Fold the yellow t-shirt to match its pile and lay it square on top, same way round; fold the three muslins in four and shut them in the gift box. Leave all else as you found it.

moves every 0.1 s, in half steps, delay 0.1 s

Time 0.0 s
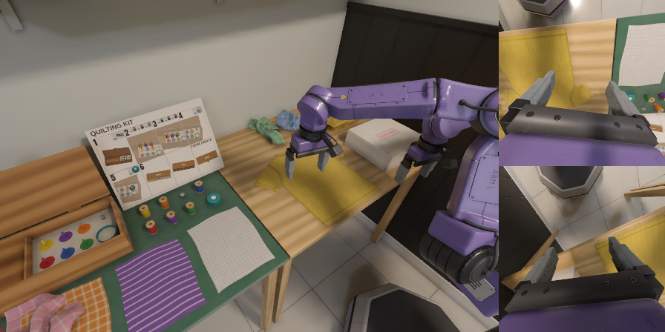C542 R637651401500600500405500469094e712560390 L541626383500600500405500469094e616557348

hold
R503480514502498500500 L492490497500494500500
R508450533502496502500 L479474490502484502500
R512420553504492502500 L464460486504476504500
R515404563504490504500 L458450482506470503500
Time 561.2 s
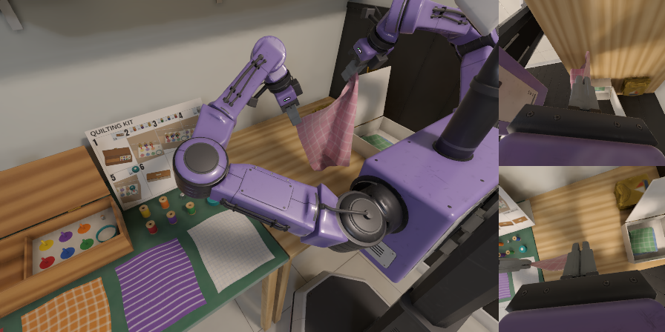C542 R573576434475585547588500547006e661551439 L535599409541591508487497599001e479573331

R506514503496500498500 L492470499504530534500
R506514503 L492470501504530534500
R506514503 L492472501504532534500e523468528
R506514503 L492472501503530530500
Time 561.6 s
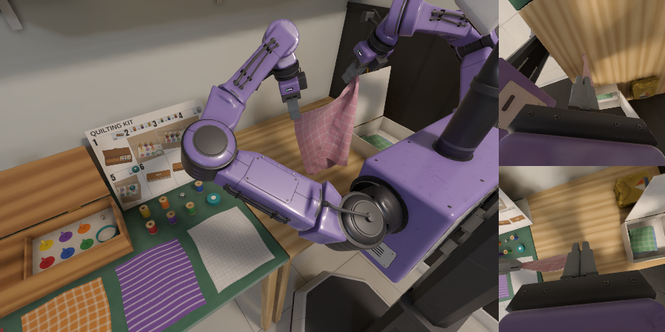C542 R574578434476586546588500547006e663552440 L534594409526597505504494600001e483566335

R504510502498500500500 L494480501502522522500
L496488500
R500502500
hold
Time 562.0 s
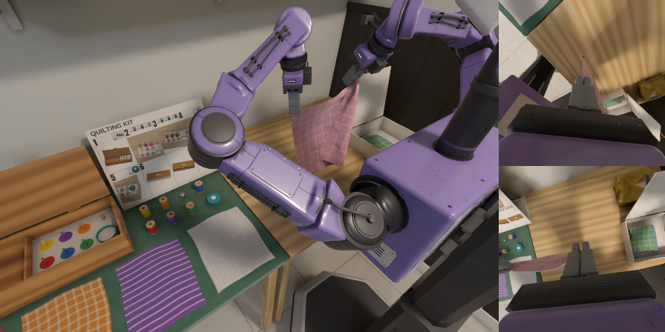C542 R575580435476586545588500547006e664554441 L533591409513599503518494598001e486563338

hold
hold
hold
hold
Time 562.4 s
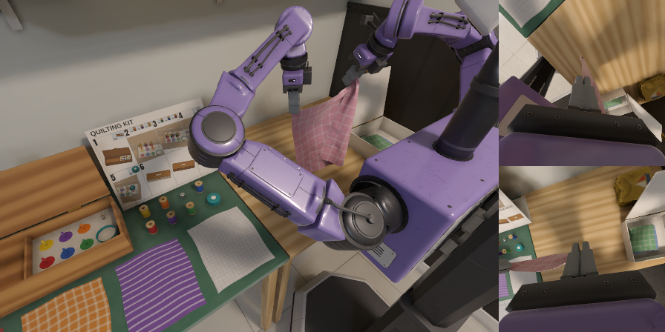C542 R575580435476586545588500547006e664554441 L532591409512599503518494598001e486563338

hold
hold
R500504496500486500500 L500500496498492500500
R499508492500472500500 L501500492498484500500
R501514490500460500500e515544525 L501502488496478498500
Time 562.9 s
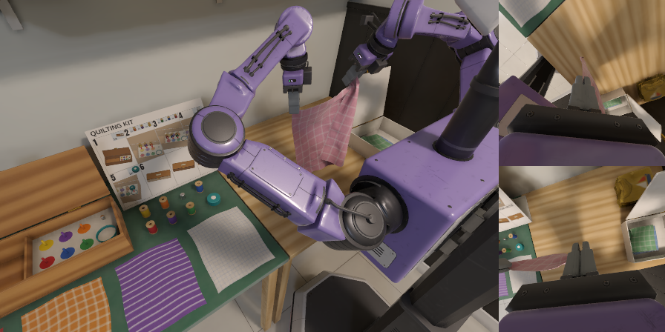C542 R575580435475586544587500549006e664554441 L532591409512599503517495598001e486563338

R501516490500456500500e515550527 L502502486496476498500
R501516490500456500500e515552527 L501504486496476498500
R499516488500456498500e515550525 L501504486496474498500
R501516488500456498500 L501504486498474498500
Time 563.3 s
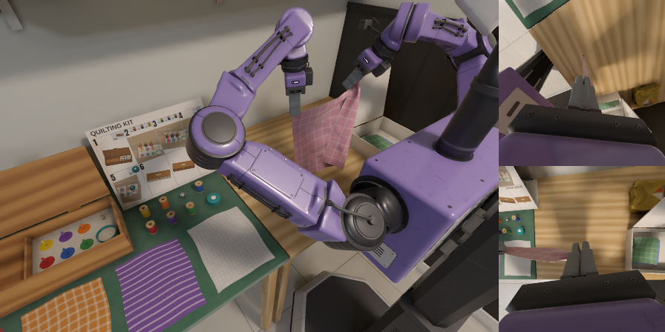C542 R575582433465586537573500568006e666561445 L533591407512599503504497600001e486561336

R501516488500454498500 L501504486498474498500
R501516490498454500500 L503504488498474498500
R501516490498454500500 L503504488496474498500
R503518490498456500500 L503506488496474498500
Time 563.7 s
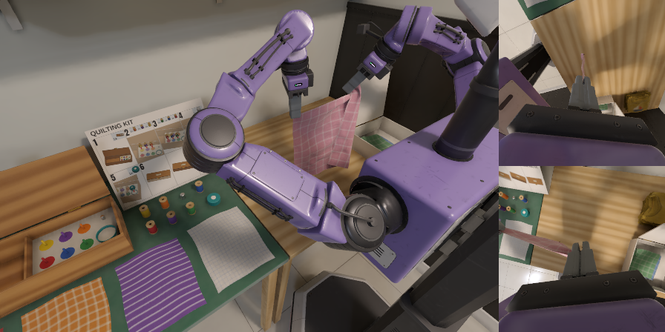C542 R575585431458587527554500584006e668568448 L533592405513599503490498599001e485561333

R503518490500456498500 L503506488496474498500
R503518490500456498500 L503506488498476498500
R503518490500456498500 L505506487500476498500
R505518489500456498500e509540509 L505508487500476498500
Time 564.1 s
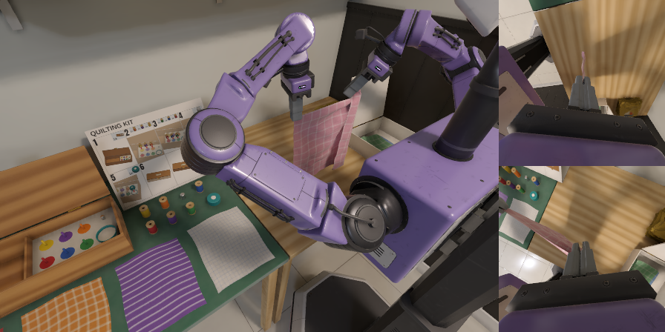C542 R575588430453587516533500594006e671575450 L533593403514599503476500597001e485560331

R505518489500456498500 L505508489502474498500
R507518491500454498500 L505508489502474498500e492506485
R505518491500454498500 L505510489502476496500
R507518491500456498500 L507510487500476496500
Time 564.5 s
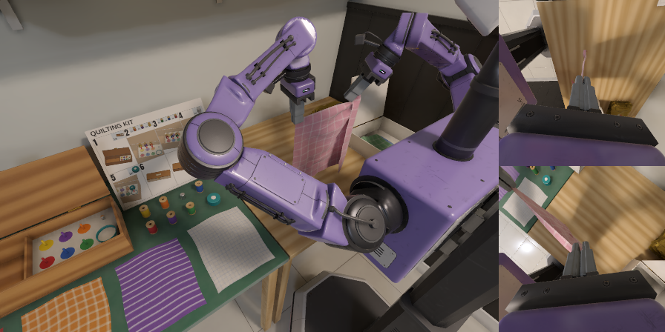C542 R576591428452587505509500600006e673581451 L534594401514599506463500593001e485560328

R507520491500456498500 L507512487500476498500
R507518493500456498500 L507512489500476498500
R509518493500458498500 L507512489502476498500
R506512495500468498500
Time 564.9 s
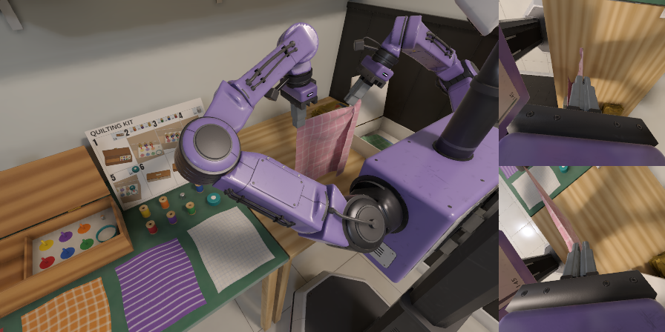C542 R577594427453588493485500599006e674585452 L535596399515599508451500587001e484560326

hold
L500502498500496500500
hold
R502500500
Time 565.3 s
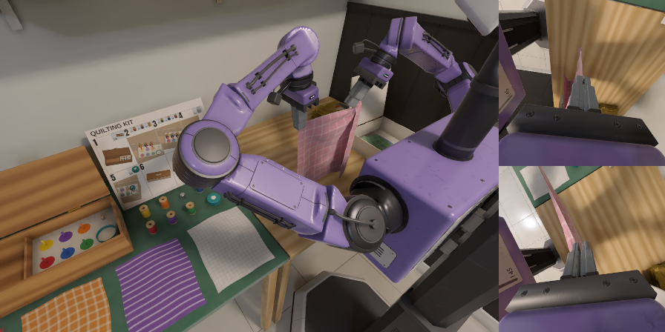C542 R578595426454588488474500597006e674587452 L536597399515598510446500584001e484561324

hold
hold
hold
hold
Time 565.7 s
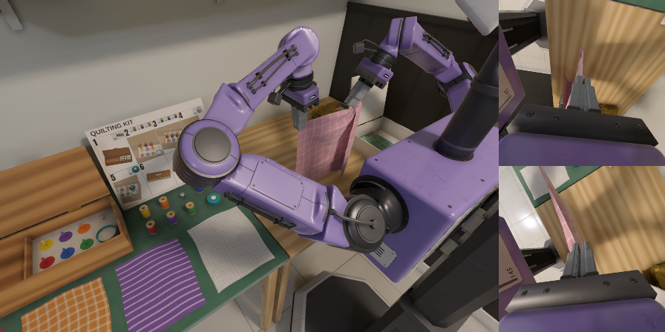C542 R578595426454588488474500597006e674587452 L536597399515598510446500584001e484561324

hold
hold
hold
hold
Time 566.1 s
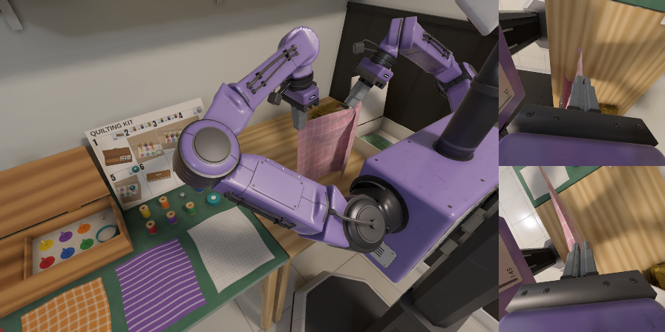C542 R578595426454588488474500597006e674587452 L536597399515598510446500584001e484561324

hold
hold
hold
hold
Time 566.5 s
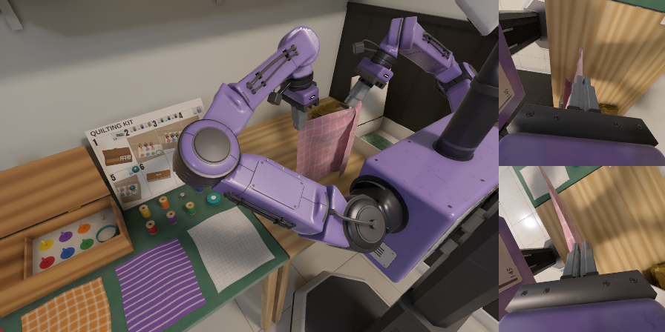C542 R578595426454588488474500597006e674587452 L536597399515598510446500584001e484561324

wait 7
R507508491498500496500 L505502489496500498500
R512516483493502491500e496502500 L510506479492500497500
R517524474491502489500e500506500 L515510470489500493500
R519526470491502487500 L517514468487500493500
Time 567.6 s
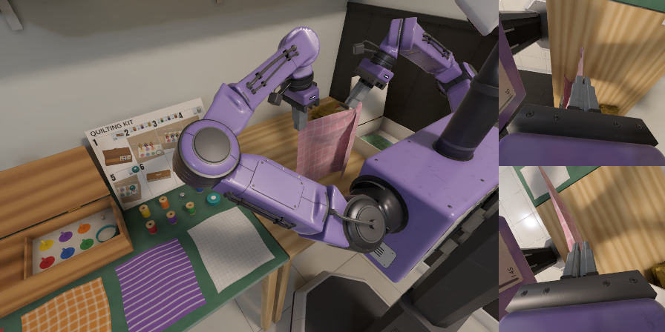C542 R578596425455589487474501597006e674587452 L536597398515598508446502584001e484560324

R519528470491502487500 L517516468487500491500
R521530468489502487500 L517520468487500493500
R523532467489502489500 L519522468489500493500
R523534467489502491500 L519526468489500493500
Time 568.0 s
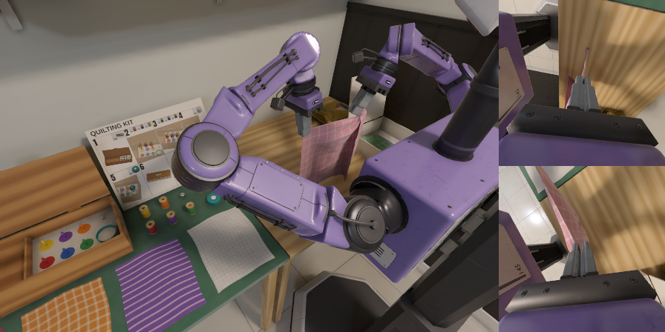C542 R581600420461590483476508597006e674588452 L539599393519598502446509584001e483561323

R519536474489504491500 L517530472489500493500
R512538485491504493500 L512534479489500493500
R500542504495504494500 L500542498
R486546524498506496500 L486548518e490524515
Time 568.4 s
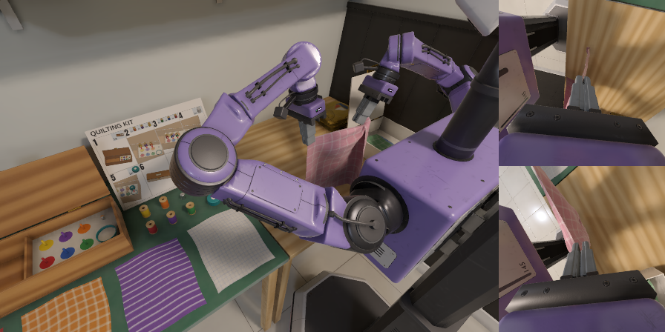C542 R584605416465591478478515596006e677590451 L542604388523597497447515583001e482563322

R478548537500506498500 L476552535e488528523
R474546541500508498500 L470552543
R472544543502508498500 L469550548
R473542545502508498500 L467546548
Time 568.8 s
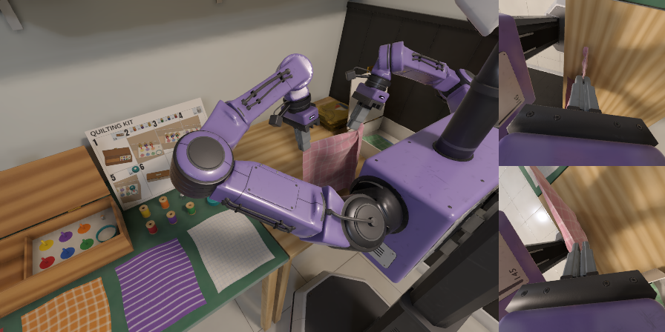C542 R581613421465591478482517597006e676594452 L539612393524597495447518583001e481567326

R473540545502508498500 L467546548
R473540545502508500500e485526506 L467544550e496512519
R473540545502508500500 L467546550e495526531
R473540545502508500500 L467546550e497524532
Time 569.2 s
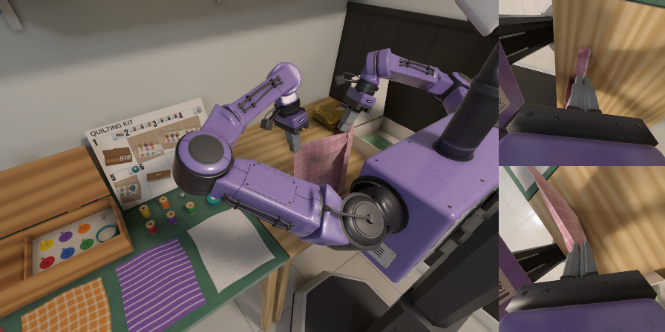C542 R577619427465592480486516598006e674596452 L534618400524597495447518583001e480569329

R473542545502508498500 L467548548e497526532
R472542543502508498500 L467548548e499524530
R472544543 L469550546e499524530
R474544543502508500500 L469550546e499528530
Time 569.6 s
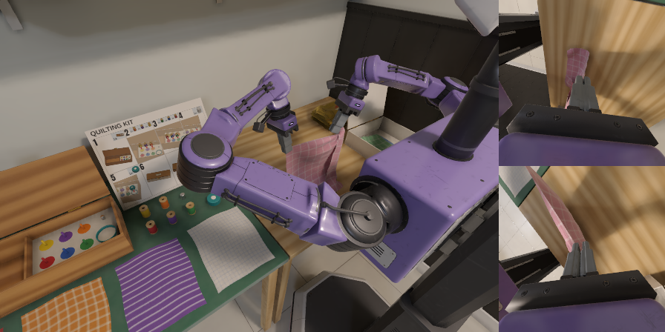C542 R573625433465592482490516598006e671600453 L529626407524597495447518583001e480573334

R474544543502508500500 L471550545
R476544541502508500500 L471550545
R476544541502508498500 L470550543
R476544541502508498500 L470550541502498502500
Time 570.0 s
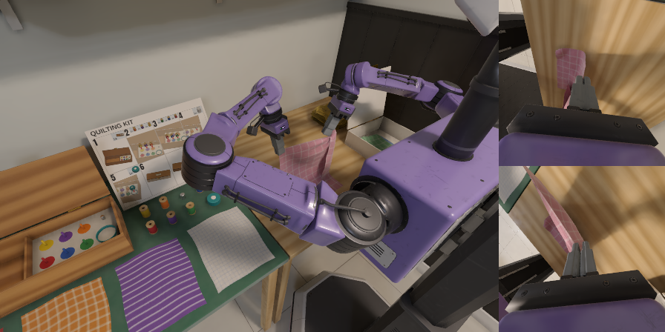C542 R569632440465592484494515599006e669603454 L525633414524597495447518583001e480577340

R474546541502508500500 L472548541
R474544541502508500500 L472548539504500504500
R476546539504508502500 L474546539
R476546539504508500500e482526500 L474546539
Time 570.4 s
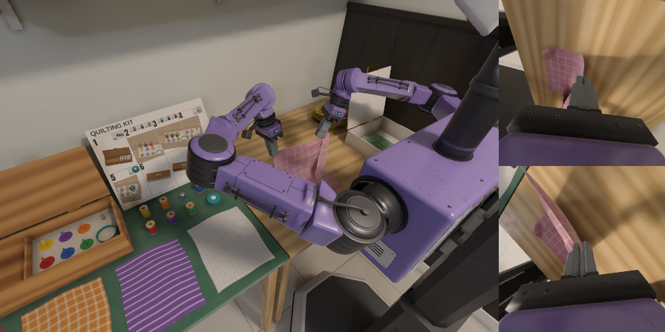C542 R565639446465592486498515599006e666606454 L521641421524597495446517583001e481580344

R476546539504508502500 L474548539502500502500
R474546541504508502500 L474548539504498502500e507528527
R474546541504508502500 L474548539504498504500e507532525
R476548541504508500500 L474546539
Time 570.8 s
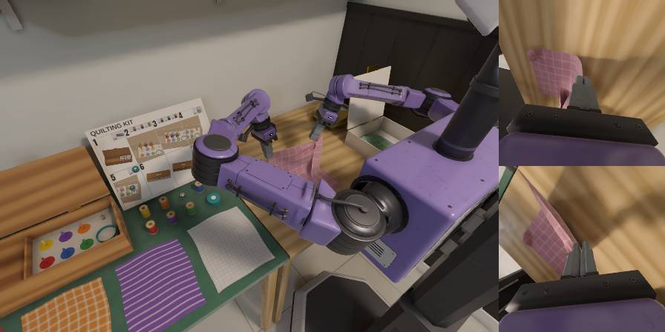C542 R561646452464592489502513599006e663609454 L517648427523597497447516583001e482584349

R476548539504506502500 L474544537504500504500
R478550539504506502500 L476544537
R476552539506506503500 L476544537504500504500
R478552537 L476546535504500504500
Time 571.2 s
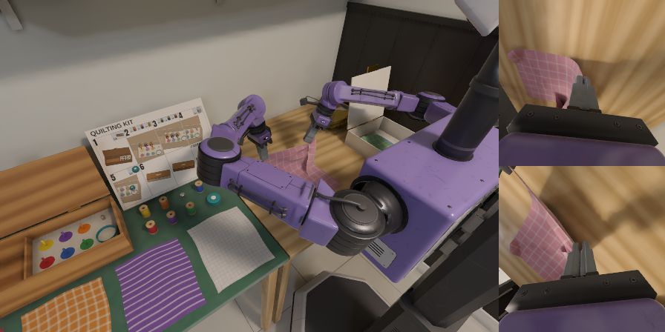C542 R557654458463593491506512599006e660613454 L513655433522598499446513583001e484588353

R478552537506506501500 L476544535
R478552537506506501500e479528494 L478546535504500504500
R476550539506506501500 L478546535504500504500
R474548541506506503500 L478548535504500504500
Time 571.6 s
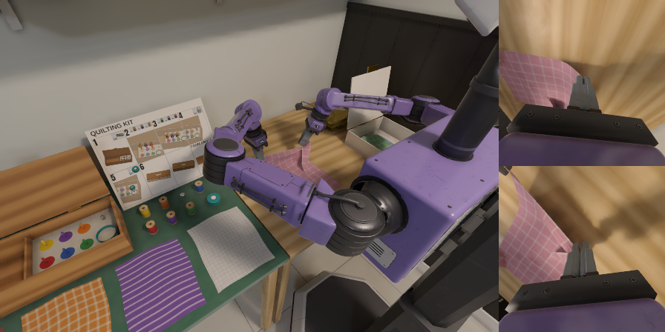C542 R553661464462592495509509599006e657616453 L509662439520598500446511583001e486592357

R474546541 L477546533504500504500
R476544541504504504500e481512496 L479546530e514534521
R483532530504504502500e481514496 L484532522504500502500
R490518517e489514495
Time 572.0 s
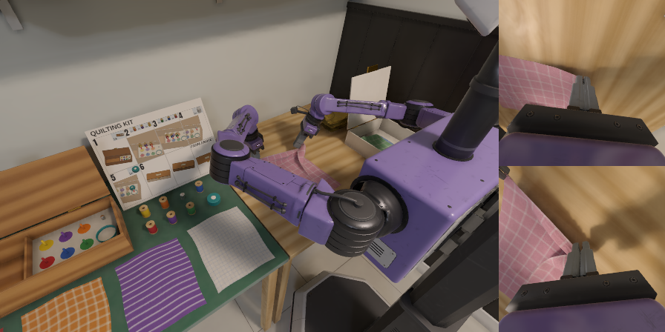C542 R549669470461592498511507599006e653619453 L506670444519598502446508584001e489597361

Re496510496 L496506504
hold
hold
hold
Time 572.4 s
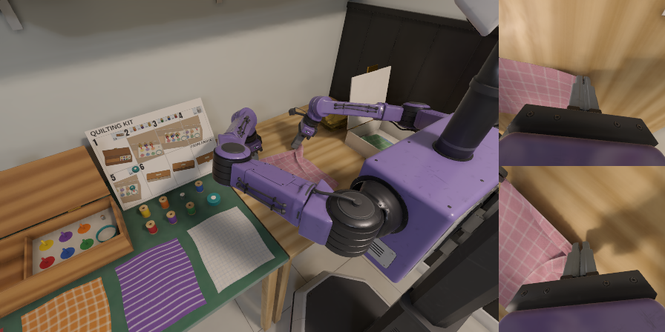C542 R548671472460592500512505599006e651621452 L504672445518598504446507584001e489599362

hold
L496514504496500498500
L495526509494500497500
L495528509
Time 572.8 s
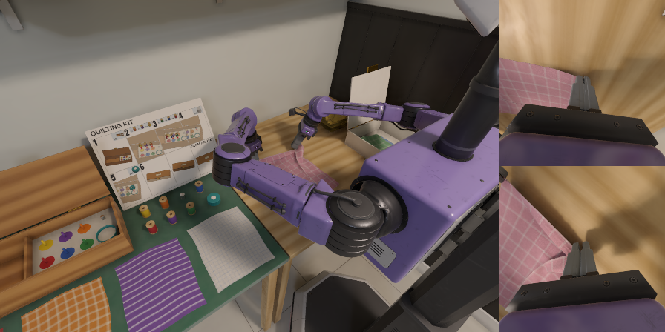C542 R548671472460592500512505599006e651621452 L504672446519598503446507584001e489599362

hold
hold
hold
hold
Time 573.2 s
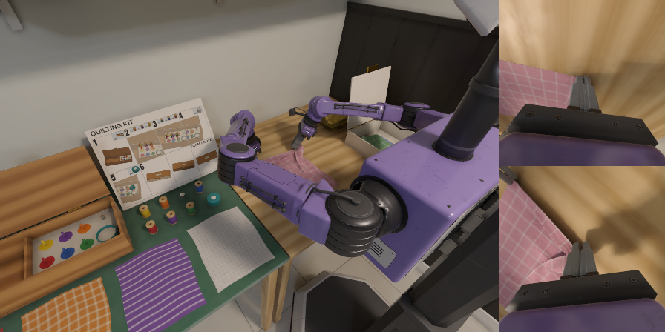C542 R548671472460592500512505599006e651621452 L504676447520598501446510584001e492601365

L500500500500500500526
hold
hold
R500500500
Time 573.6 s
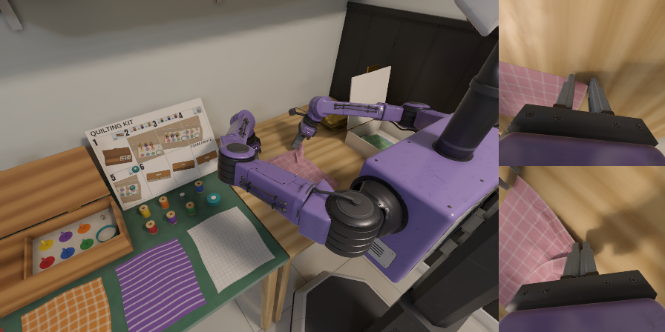C542 R548671472460592500512505599006e651621452 L504676447520598501446510584027e492602365

L500496500
L500494500
L500480500
L500462500
L500454500
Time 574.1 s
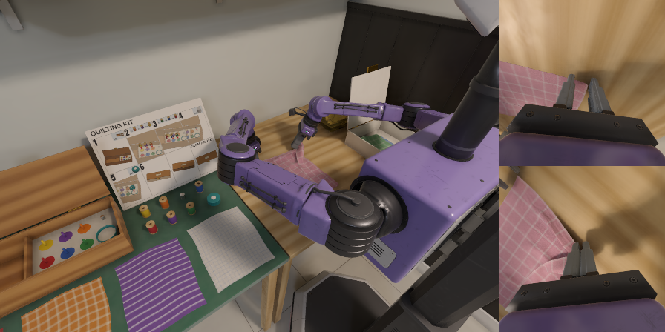C542 R548671472460592500512505599006e651621452 L504675447520598501446510584027e492601365

hold
hold
hold
hold
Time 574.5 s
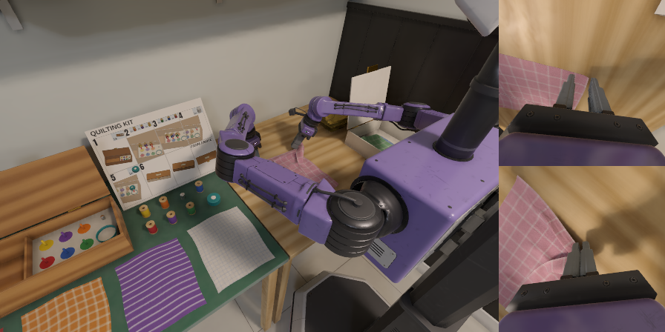C542 R548671472460592500512505599006e651621452 L504670447520598501446510584027e491598364

L508476485503488506500
L517454470507476509500e465460453
L526440457510466515500e457446438
L529446451510464515500
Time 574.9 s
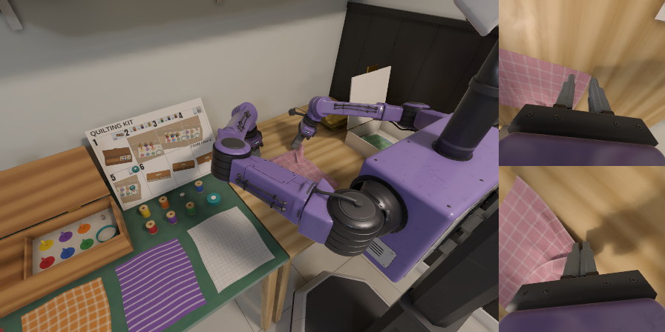C542 R548671472460592500512505599006e651621452 L505666445517599504440507580027e489595362

L535462450505460512500
L539476452501458508500
L543486453496454504500
L547488453494454503500
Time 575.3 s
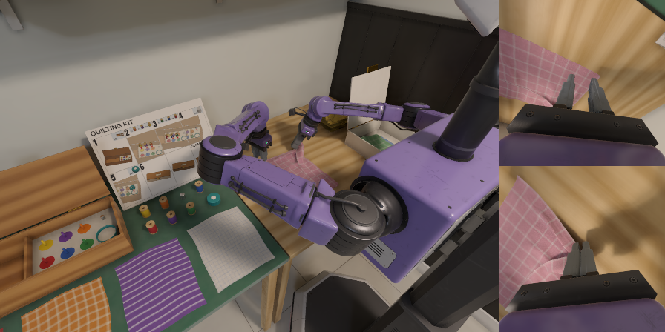C542 R548671472460592500512505599006e651621452 L510660437509599510424500565027e484587353

L551492454494452501500e499470486
L555492454494452501500
L558494456494452501500
L560494457494454503500
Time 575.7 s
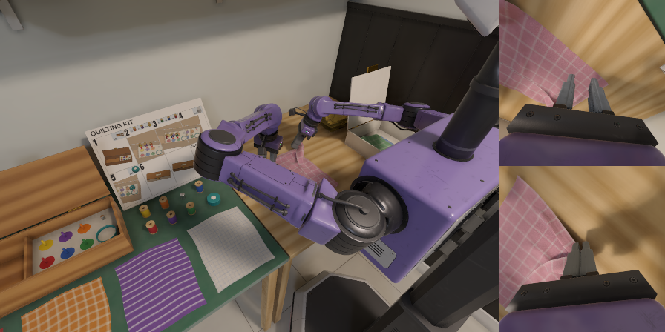C542 R548671472460592500512505599006e651621452 L518658430505599509410501543027e484582350

L562496461494454503500
L564498461494454503500e518468514
L564498463494452501500
L564498463494452501500
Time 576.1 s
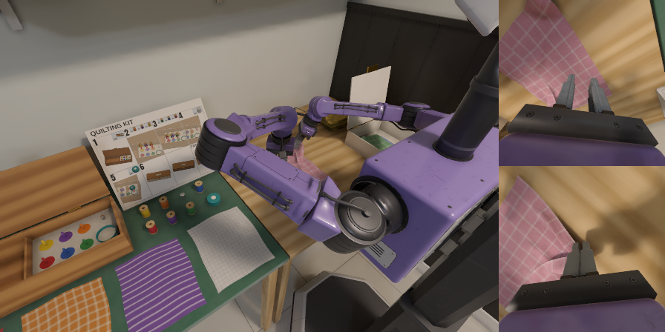C542 R548671472460592500512505599006e651621452 L528658423501600507402500519027e486576351

L565500467494454501500
L567504469496456500500
L569508470496456498500e533472529
L573512472496456498500e534480533
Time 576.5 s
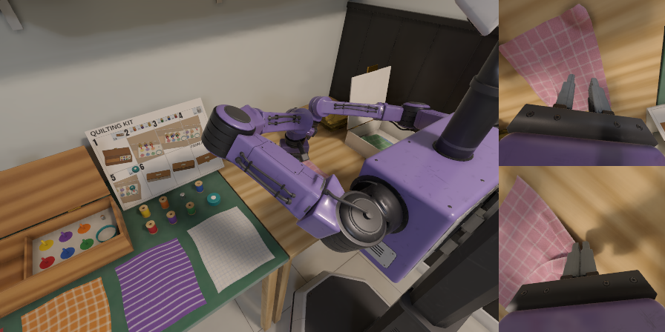C542 R548671472460592500512505599006e651621452 L538658418499600505400500494027e490571355

L574514474496456498500
L578518476496458498500
L580520477496458498500
L582524479496458498500
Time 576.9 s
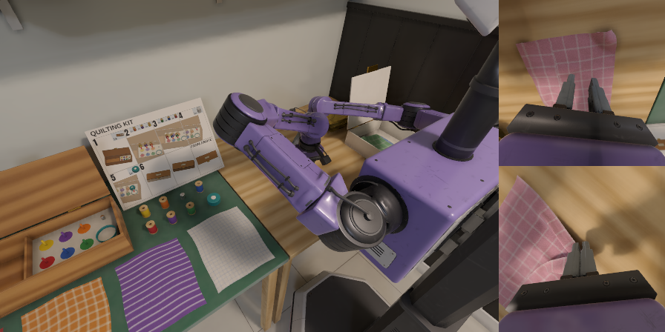C542 R548671472460592500512505599006e651621452 L550660414499600502404500471027e496567360

L582524481498456498500e557488546
L578526482498458498500
L559520488498470498500
hold
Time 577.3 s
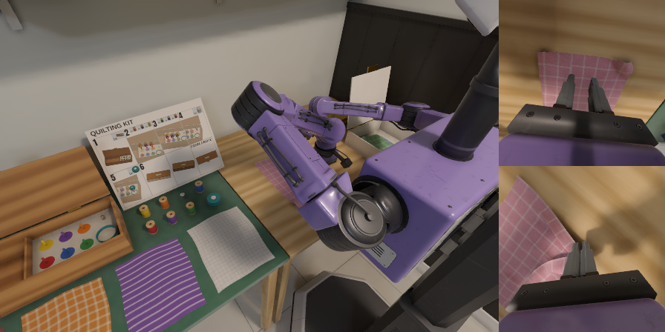C542 R548671472460592500512505599006e651621452 L563664411499600501414500450027e505565368

hold
hold
hold
hold
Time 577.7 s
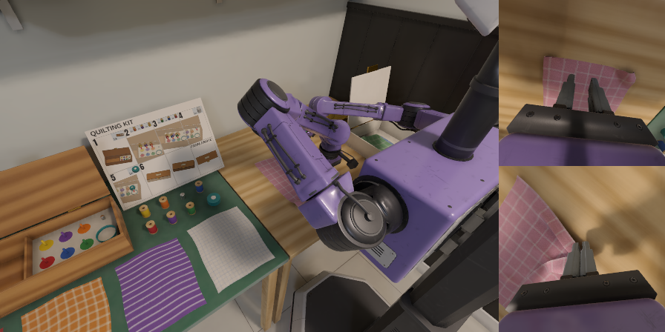C542 R548671472460592500512505599006e651621452 L565665411500600500416500446027e508564370

hold
L510518501
L521536504502500498500
L527550507e519530530
L527552509502500498500e519534530
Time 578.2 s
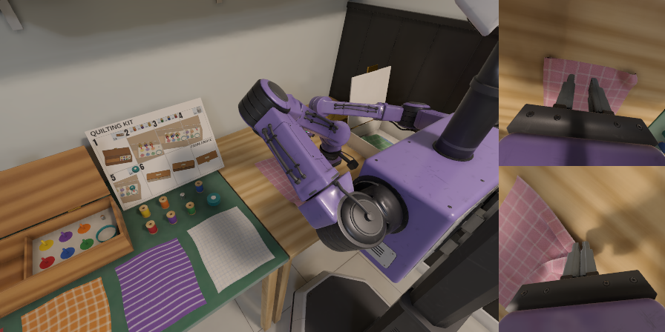C542 R548671472460592500512505599006e651621452 L567667411500600500416500446027e509565371

L519548506502500498500e515532525
L510542503e512526519
L504532500e505518512
L500522498
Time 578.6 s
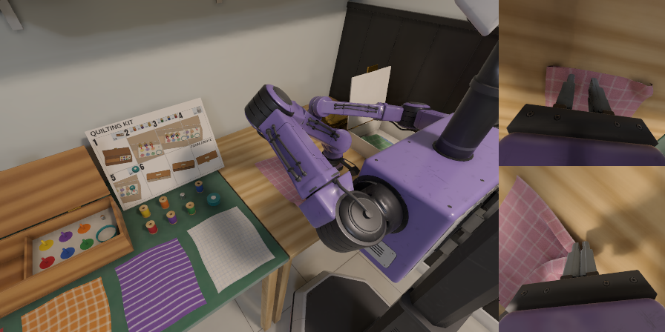C542 R548671472460592500512505599006e651621452 L570675412501600501416501446027e512570376

hold
hold
hold
L500500500
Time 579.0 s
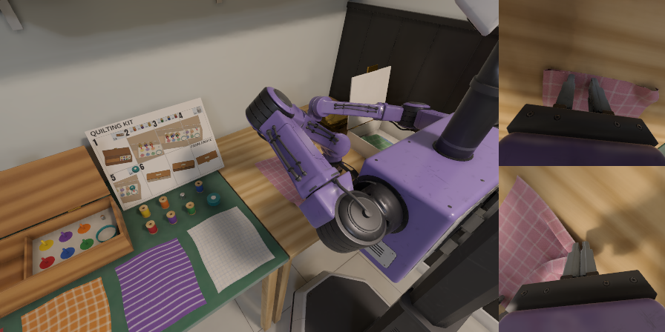C542 R548671472460592500512505599006e651621452 L570678412501600501416502446027e512572377

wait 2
L500500500500500500494
L500502500
L500502500500500500494
hold
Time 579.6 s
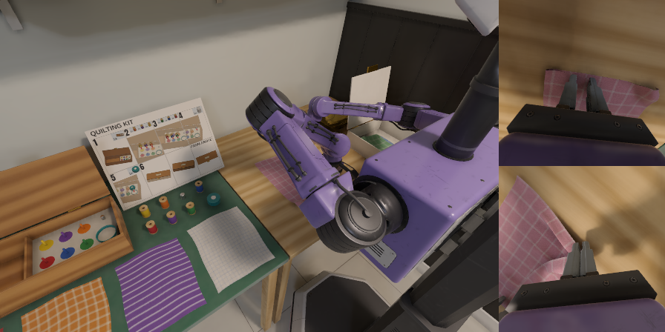C542 R548671472460592500512505599006e651621452 L570678412501600501416502446016e512572377

L500502500500500500494
hold
L500502500500500500497
hold
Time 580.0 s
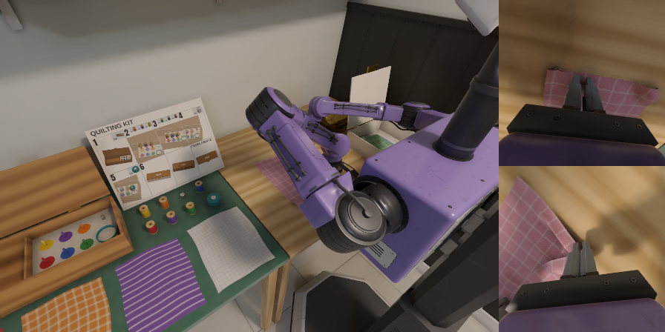C542 R548671472460592500512505599006e651621452 L570678412502600501416502446005e512572377

L500502500500500500497
hold
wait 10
L500490500498500502500
L500480498
